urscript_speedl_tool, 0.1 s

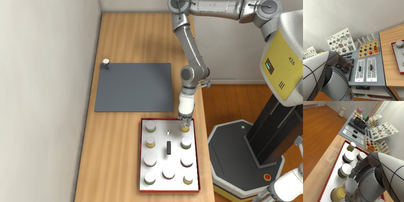R 162 1141 652, 0 100 0, -22 0 -98, 32, tips 14 24 134, 26 73 135, 7 72 135, -12 47 60. L 377 906 244, 0 100 0, 85 0 52, 104, tips 9 10 133, 25 -112 135, 6 -113 135, -11 -113 131. Base. Camera 1268, 0 83 55, 100 0 0

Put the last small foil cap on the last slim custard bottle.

speedl(in_tool([0.000, 0.001, 0.013, 0.00, 0.00, 0.00]), a=5) # right
rq_move(212) # right
set_thumb([0.000, 0.000, 0.000]) # right
set_index([0.000, 0.000, 0.000]) # right
set_middle([0.000, 0.000, 0.000]) # right
set_ring([0.000, 0.000, 0.000]) # right
speedl(in_tool([0.000, 0.000, 0.000, 0.00, 0.00, 0.00]), a=5) # left
rq_move(0) # left
set_thumb([0.000, 0.000, 0.000]) # left
set_index([0.000, 0.000, 0.000]) # left
set_middle([0.000, 0.000, 0.000]) # left
set_ring([0.000, 0.000, 0.000]) # left
set_base([0.000, 0.000, 0.00])
